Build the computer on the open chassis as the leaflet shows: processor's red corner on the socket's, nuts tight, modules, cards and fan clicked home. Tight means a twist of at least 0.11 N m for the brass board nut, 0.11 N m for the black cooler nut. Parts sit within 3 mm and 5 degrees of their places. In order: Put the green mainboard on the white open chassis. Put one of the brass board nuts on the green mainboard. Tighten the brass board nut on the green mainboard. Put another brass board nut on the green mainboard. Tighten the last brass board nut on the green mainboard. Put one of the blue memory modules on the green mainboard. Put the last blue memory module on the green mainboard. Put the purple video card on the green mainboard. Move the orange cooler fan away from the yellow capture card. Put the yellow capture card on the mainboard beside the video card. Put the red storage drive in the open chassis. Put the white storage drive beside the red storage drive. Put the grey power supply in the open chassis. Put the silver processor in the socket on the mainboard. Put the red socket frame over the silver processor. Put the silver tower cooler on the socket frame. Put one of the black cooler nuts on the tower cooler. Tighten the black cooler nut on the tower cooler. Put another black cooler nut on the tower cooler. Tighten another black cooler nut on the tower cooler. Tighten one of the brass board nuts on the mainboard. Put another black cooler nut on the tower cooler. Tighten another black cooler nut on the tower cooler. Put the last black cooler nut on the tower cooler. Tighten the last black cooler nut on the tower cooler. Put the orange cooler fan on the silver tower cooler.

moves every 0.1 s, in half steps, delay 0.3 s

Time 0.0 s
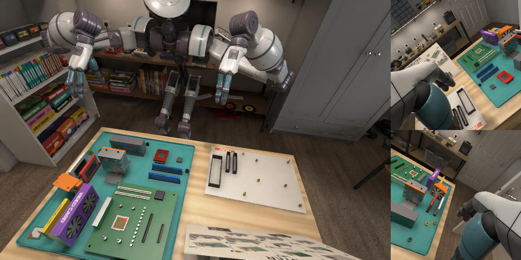C542 R395609425500600501473501404119t521486652i530630654m506630655e314596514 L538597413501600500526500596119t521514652i530370654m506370654e625613480

hold
R500496500e503508495 L500496500
R500484500e507514489 L500484500e501484502
R500470500e511510485 L501470502e501470504
R501458502e513498487 L501458502e501460504
R500450503498500501500e515488487 L501450502e498454501
R500442500e516484484 L498442501498500501500e494454492
R502448499e514480486 L498446501e494460492
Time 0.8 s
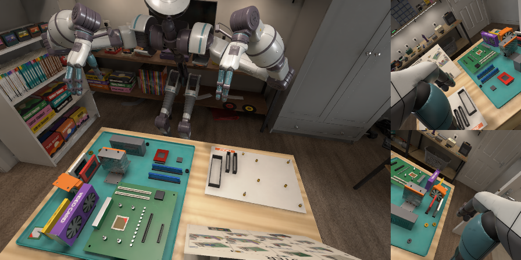C542 R395604425500600500473501404119t521486652i530630654m506630655e316598512 L538592414500600500526500596119t521514652i530370654m506370654e625609480

R500460500e511480491 L500460500e495466497
R500464500e509480495 L500466500e498466501
R500460500e509476495 L500462500e497464500
R500462500e509476498 L500460500e497464500
R500458500e509474498 L500458500e498460501
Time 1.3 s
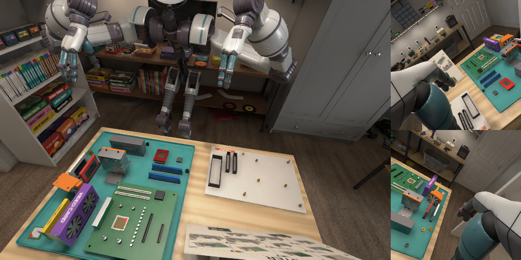C542 R395591425500600500473500404119t521486652i530630654m506630655e319593509 L538579414500600499526500596119t521514652i530370654m506370654e624598480

R500462500e510474499 L500462500e501460504
R501462502e510474499 L500462500e499460506
R500460500e511474501 L500460500e499458506
R500460500e514474501 L500458500e499456506
R499468498e514478504 L499466498e501456510
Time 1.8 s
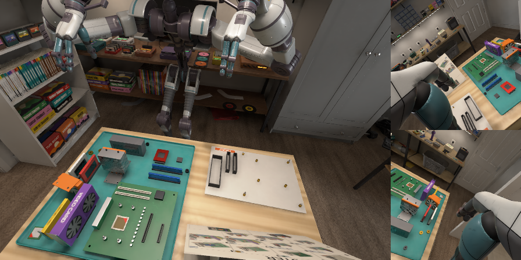C542 R395580425500600500473500404119t521486652i530630654m506630655e322586508 L538568414500600500526500596119t521514652i530370654m506370654e623588480

R499480498e512488505 L499480498e503462513
R500498497502500499500e513508500 L499496498502500499500e502482509
Re509516495
L500502497
R500496500
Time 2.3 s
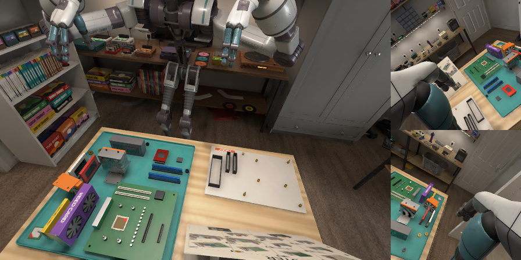C542 R395572425500600500473500404119t521486652i530630654m506630655e326581509 L538560414500600500526500596119t521514652i530370654m506370654e624576482

hold
hold
B502502501
B505505504
B510510508
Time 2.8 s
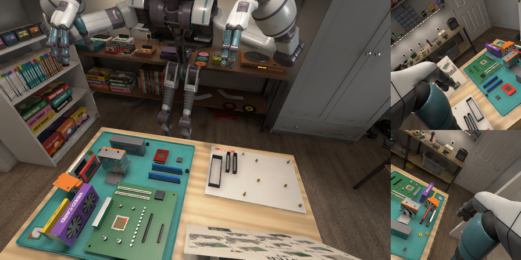C542 R395573425500600501473501404119t521486652i530630654m506630655e326582508 L538560413501600500526500596119t521514652i530370654m506370654e624577482

R503502495501500502500 L503502495 B516516512
B521521516
B525525519
B528529521
B531532523
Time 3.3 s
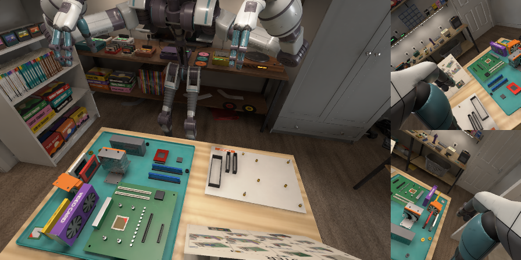C542 R402572417500600500476500403119t521486652i530630654m506630655e330582500 L546560410501600500524500597119t521514652i530370654m506370654e628577480

B533534526
B535536528
B536538528
B537538528
B537538528
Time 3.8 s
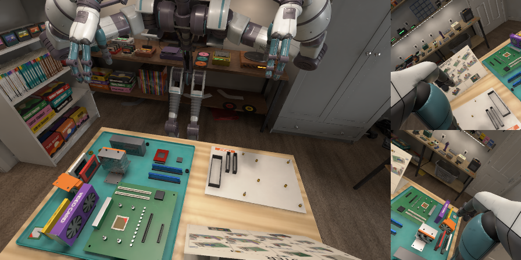C542 R429573390500600501485501401119t521486652i530630654m506630655e349582469 L572560396501600500515500599119t521514652i530370654m506370654e647577474

B536537528
B534535526
R500498503 B532533525
B529530522
B526526520
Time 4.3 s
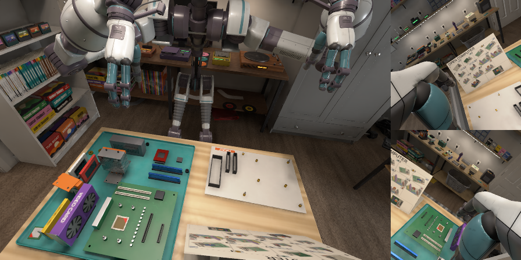C542 R464573362500600501495501400119t521486652i530630654m506630655e376582432 L606560382500600500505500600119t521514652i530370654m506370654e672577468

B522522517
B517518514
B512513509
B508508505
hold
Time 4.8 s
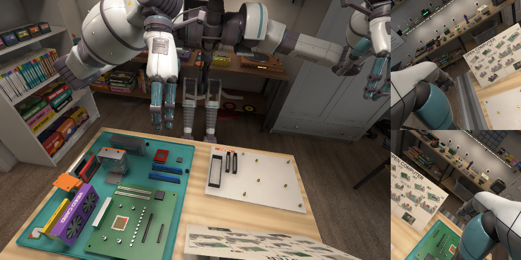C542 R491573344499600501503501400119t521486652i530630654m506630655e399582406 L632561375500600500497500600119t521514652i530370654m506370654e692577466

hold
hold
hold
hold
hold
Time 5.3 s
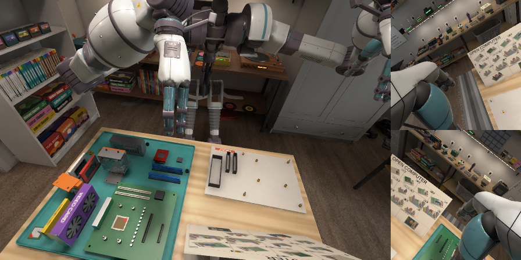C542 R496573341500600501504501400119t521486652i530630654m506630655e405582400 L636560374500600500496500600119t521514652i530370654m506370654e697577466

hold
hold
hold
hold
Ri498500500m500490500
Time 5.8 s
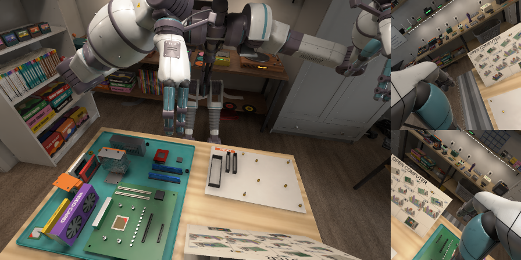C542 R496573341500600501504501400119t521486652i530630654m506630655e405582400 L636560374500600500496500600119t521514652i530370654m506370654e696577466

Ri496500500m500463493
Ri493500499m501435468
Ri493500499m502438449
Rm503462448
Rm502487468
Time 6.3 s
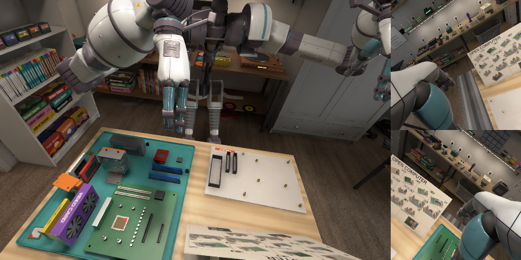C542 R496573341500600501504501400111t521486652i527629653m506606652e405582400 L636560374500600500496500600119t521514652i530370654m506370654e696577466

hold
Rm500499496
Rm500500498
hold
hold
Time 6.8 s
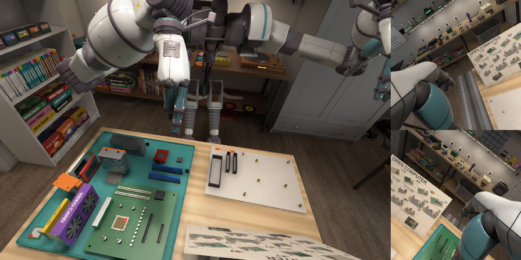C542 R496573341500600501504501400085t521486652i521629653m508554594e405582400 L636560374500600500496500600119t521514652i530370654m506370654e696577466

Li501500500m501500500
Li503500500m502500500
Lm503500500
Li503499500
hold
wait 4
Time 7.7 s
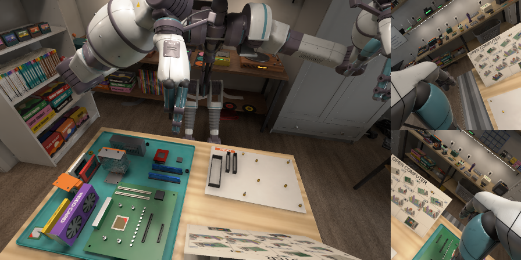C542 R496573341500600501504501400085t521486652i521629653m508555593e405582400 L636560374500600500496500600119t521514652i534370653m509370654e696577466

hold
R498500501i500497501 L497500500i500501500
R485504507500494500500t500504501i500489502e471488519 L482500494500504500500t500499500m500501500
R468510514500488500500t500507502i500486502e441474542 L460500489500510500500t500494502i500503501m500504500e490498469
R442516525500480500500t500510501i500486501e416476571 L429500481500518500500t500498501i500501501m500502500e485496450
R423520533499472498500t500511500i500489500e407494591 L406496475500524503500e469508422
R410526539500466497500t500511500i500489500 L392500470500528503500t500502499e464508413
R406530540502464499500t500510500i500489500 L389502467501528502500t500501500e464498416
R407528541502464499500t500510500i500489500 L392500468500528503500e454500414
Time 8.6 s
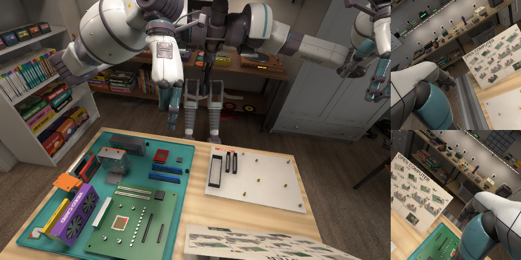C542 R490575344499600501513501401072t522493654i521615655m508555593e395578408 L628560372500600500503500600118t521510653i534372654m509373654e694577459

R408526543500466497500t500511500i500489500 L393498469500528503500
R408526543500466497500t500511500i501489500 L393500469500528503500
R408526543502464499500t500511500i501489500 L392500470498528501500
R407526541500464500500t500510500i501489500 L392500468497528503500
R407528541500464500500t500510500i500495500 L392500468498528504500
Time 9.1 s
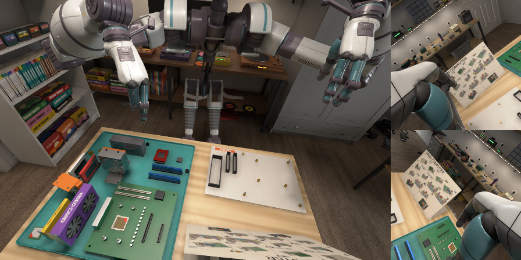C542 R466582355499600500543501410047t522509653i521598655m508555593e372578439 L599560363499600501529499596118t521512652i534374655m509372654e682578434

R407528541502466499500t500510500i500495500 L393500469500528503500
R407526541502466499500t500510500i500497500 L393500469500528503500
R407526541500464497500t500501499i500496499 L391500469498528504500
R407528541502464499500t501512497i502485496m500500498 L391502469497528503500
R408528540500466500500t500501500i500499500m500500501e500442562 L393502469497528503500
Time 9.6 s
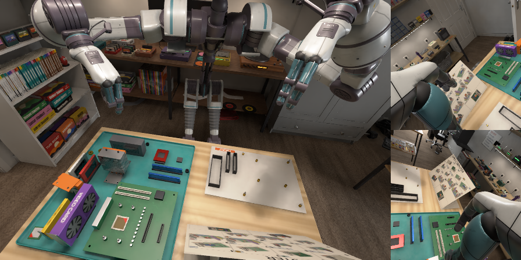C542 R442590366499600500570501429026t522524653i522586655m508554593e359565471 L569560355497600501553501585118t521512652i534374655m509372654e663581412

R410526539500466500500t500502501m500500501e501460551 L393500469497528503500e422496448
R422524534502470499500t499497501m500500501 L392500468498528504500e419494453
R435518528502476499500t500510498i501491498m500500498 L392496468498528504500
R454514520501484502500t500502500i500501500m500500499 L393502469497526503500
R472510513501490502500m500500501 L393504469497526503500
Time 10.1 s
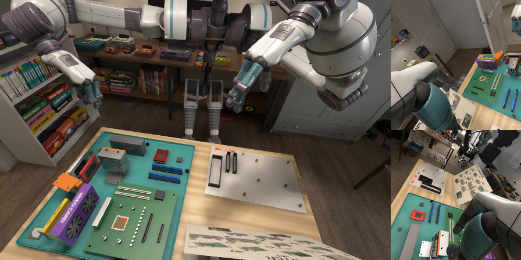C542 R417597377500600499589500455015t522532653i523580654m508554593e357548492 L540561346496600501574502568118t521512652i534374655m509372654e641581395

R487504506501494502500m500500501 L393500469497528503500
L392500468497528503500
L392500468497528503500
L392500468495526504500
L392500468497526505500
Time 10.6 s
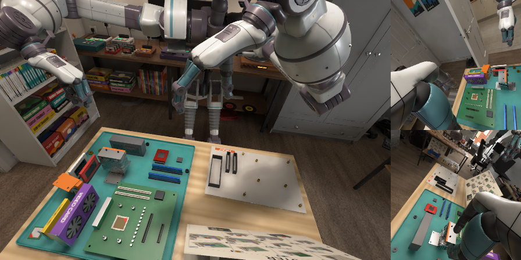C542 R406600382500600499595500469014t522534653i523582654m508554593e357545496 L511560338495600501589504546118t521512652i534374655m509372654e616578384

L393500469497528503500
L395504468497528503500
L393512469495526504500e411458496
L399534470495524504500e433448498
L409548472495524504500e443446501
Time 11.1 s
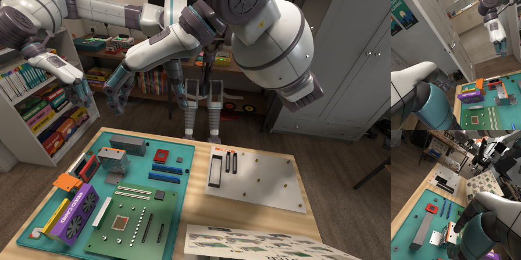C542 R406600382500600500595500469015t521533653i523582654m508554593e357545495 L478560328493600502598506518118t521512652i534374655m509372654e582571379

L427572475497520503500e456466503
L442588481497514503500e471482503
L462602485497508503500e493498501
L480608491498506504500e509508498
L495614494500502503500e524508498
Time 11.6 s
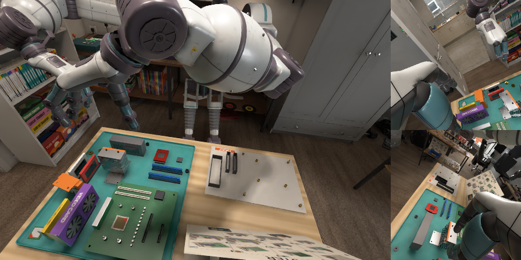C542 R406600382500600500595500469015t521533653i523582654m508554593e357545495 L453573321492600502600508496118t521512652i534374655m509372654e566560379

L503614497e526508497
L504614499e522522498
L504616499e514544498
L504618499e507560502
L502612499e501562504
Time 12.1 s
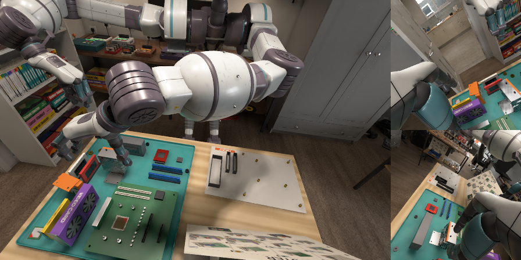C542 R407600382500600500595500469015t521533653i523582654m508554593e357545496 L449603320491600501599509492118t521512652i534374655m509372654e569562379

L500612500e498562507
L501612502e494564508
L500598500e491554511
L500582500e491544511
L501560502
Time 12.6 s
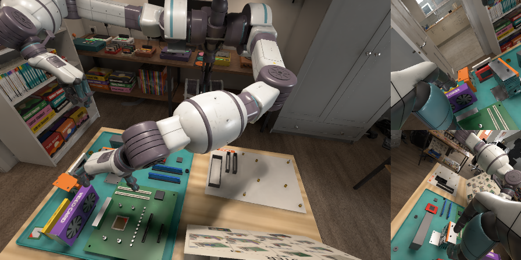C542 R406600382500600500595500469015t521533653i523582654m508554593e357545495 L449631320491600501599509493118t521512652i534374655m509372654e569575380

L500538500
L498516501
hold
hold
hold
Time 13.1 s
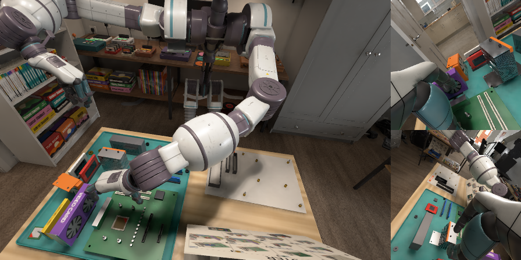C542 R406600382500600500595500469015t521533653i523582654m508554593e357545496 L449651320491600501599509493118t521512652i534374655m509372654e567587382

L497518500
L493534501500502500500
L491548502
L494548499
L499540498
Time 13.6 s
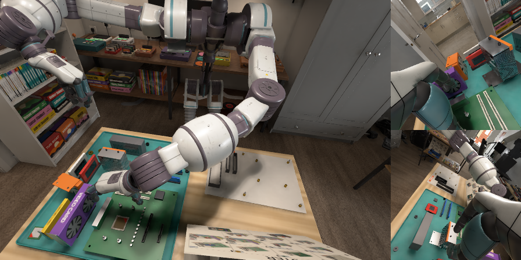C542 R406600382500600500595500469015t521533653i523582654m508554593e357545496 L449653320491600501599509493118t521512652i534374655m509372654e565589383

L498526501e493506504
L500510500e497498500
L500502500
hold
hold
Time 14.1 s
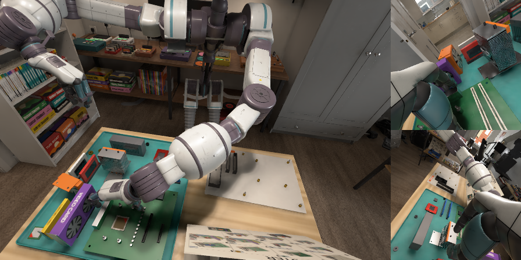C542 R406600382500600500595500469015t521533653i523582654m508554593e357545496 L447663320491600501599509492118t521512652i534374655m509372654e562593384

Lt500497501i500499500m500502500
Lt500493501i500503500m500505500
L499498498t500490501i500506500m500509500
Lt500489500i500509500m500510500
Lt500490499i500509499m500511500
Lt499500500i500498500m500501500
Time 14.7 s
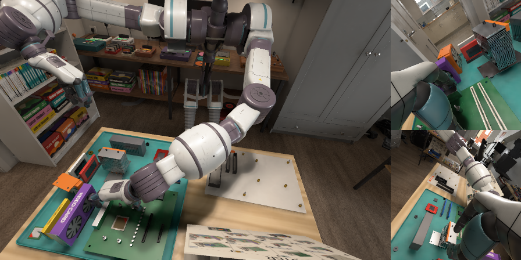C542 R406600382500600500595500469015t521533653i523582654m508554593e357545496 L447663320491600501599509492114t522509653i534375655m509374654e562593384

Lt500486502i500503501m500506500
Lt500471502i499510502m500513500
Lt501460500i499518502m500519499
hold
L500498500t501461499i499518501m500521499
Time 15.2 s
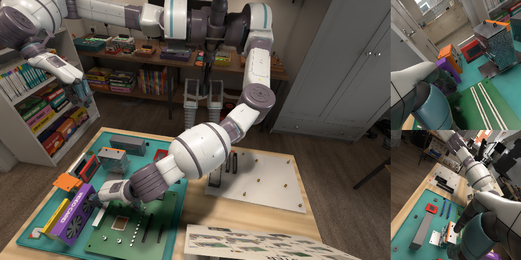C542 R406600382500600500595500469015t521533653i523582654m508554593e357545496 L447663320491600501599509492103t522504653i534380655m509380654e562593384

L500486500i499517501
L500474500
L500468500
L501470502
L501478502
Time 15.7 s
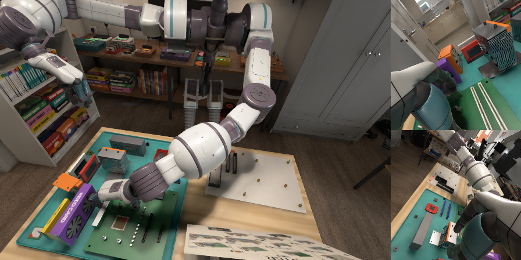C542 R406600382500600500595500469015t521533653i523582654m508554593e357545496 L447662319491600501599509492100t522502654i534383655m509381654e562593384

L498488501499500498500
L498496501
hold
L501494502
L501478502
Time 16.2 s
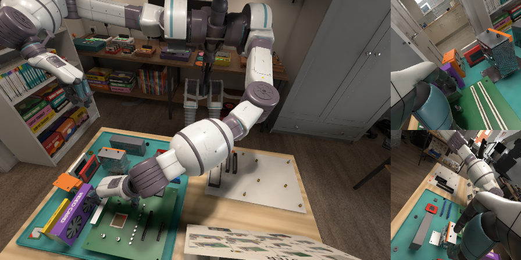C542 R406600382500600500595500469015t521533653i523582654m508554593e357545496 L447657320491600501599509492099t522502654i534383655m509381654e564590383

L500458500
L500428500e511456488
L502406499e514444486
L502392499e513438487
L501392502e511438488
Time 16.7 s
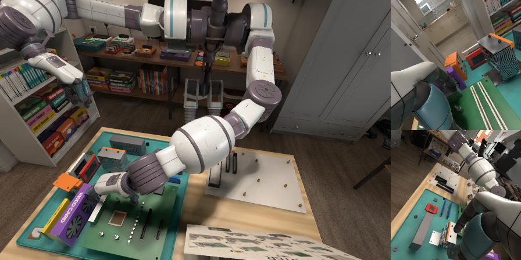C542 R406600382500600500595500469015t521533653i523582654m508554593e357545496 L447652320491600501599510492099t522502654i534383655m509381654e565588383

L503388503e512436490
L509390505e516438492
L523392509e530438493
L537398513499500498500e547442494
L556410521e569450495
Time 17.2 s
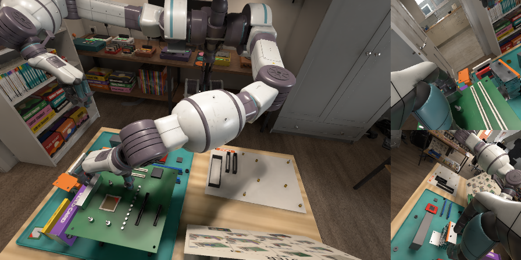C542 R406600382500600500595500469015t521533653i523582654m508554593e357545496 L448624320491600501599509492099t522502654i534383655m509381654e569573379

L574424527e587458498
R501498502 L588444531e599470503
L595462535499502498500e607478510
L600480539e608490514
L603490539e612496521
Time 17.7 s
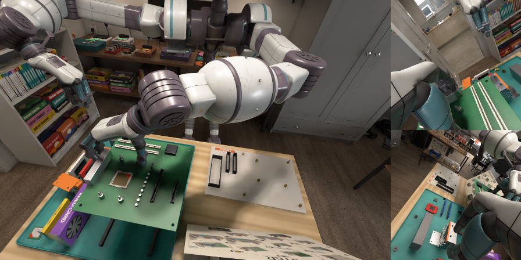C542 R406600382500600500595500469015t521533653i523582654m508554593e357545496 L462600325491600500599509492099t522502654i534383655m509381654e584560378

L603494539e607498525
L603498539500500497500e604500531
L602498537e598502533
L602496537e597502539
L603500539500502497500e597504544
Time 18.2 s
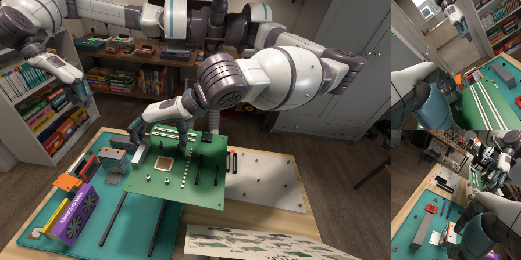C542 R406600382500600500595500469015t521533653i523582654m508554593e357545496 L491597336491600498599509491099t522502654i534383655m509381654e620557384

L603498539499502498500e596502550
L603500539e590502552
L603500539e589504556
L602498537500500497500e584502560
L602498537e582504564
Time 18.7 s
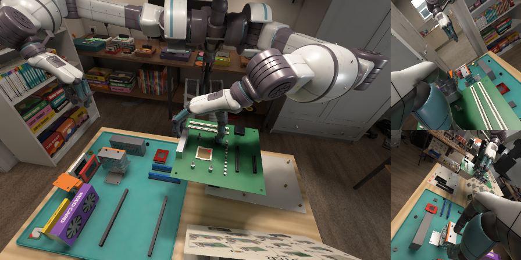C542 R406600382500600500595500469015t521533653i523582654m508554593e357545496 L516596346490599497599509491099t522502654i534383655m509381654e641558394

L603496536e582502570
L605500538500500497500e576504572
L603502539e571504576
L602508537499500498500e565506578
L598522536e561510579
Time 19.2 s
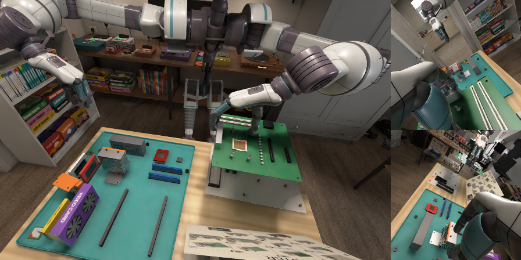C542 R406600382500600500595500469015t521533653i523582654m508554593e357545496 L543596356490599496599509491099t522502654i534383655m509381654e664560411

L594538534500502497500e558514579
L583558530e546520571
L569574526500500497500e537524563
L551586517e525526549
L533600514e517528533
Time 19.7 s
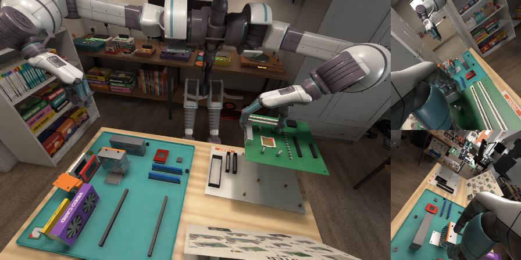C542 R406600382500600500595500469015t521533653i523582654m508554593e357545496 L570603366490599495599509490099t522502654i534383655m509381654e683563432

L516602507e507528518
L508604504e501534507
L501602502e496534501
L501602502e495534497
L500588500e495528497
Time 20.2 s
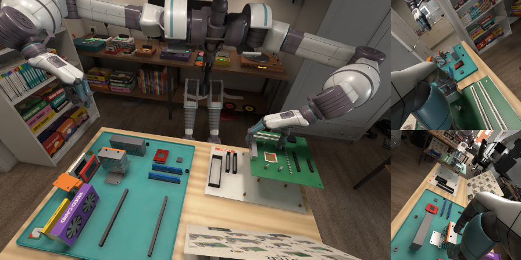C542 R406600382500600500595500469015t521533653i523582654m508554593e357545496 L580629370491599496599509491099t522502654i534383655m509381655e689571444

L501574502e495524497
L500548500e496514498
L500530503e497510500
L498512501e500502500
hold
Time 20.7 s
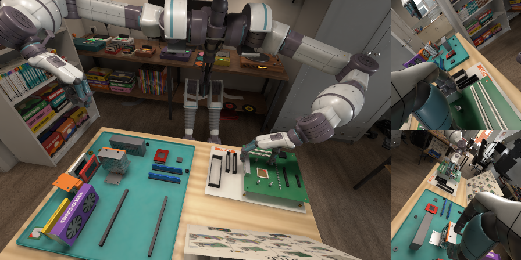C542 R406600382500600500595500469015t521533653i523582654m508554593e357545496 L580654370491600496599509491099t522502654i534383655m509381655e687580443

hold
hold
hold
hold
L500498503497500497500
